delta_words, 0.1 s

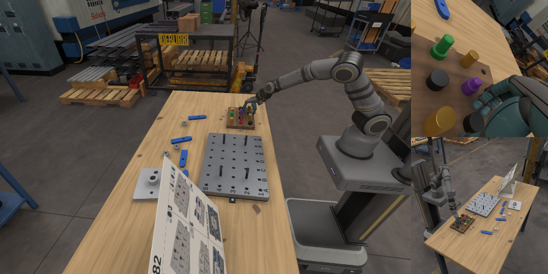R 244 598 995, 0 100 0, -68 0 74, 34, tips 13 16 104, 18 63 106, 3 63 105. Base. Camera 633, -1 61 79, 100 1 0

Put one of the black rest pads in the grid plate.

R right 1 away 2 close 9t500505500i500493500m500495500 B500500500
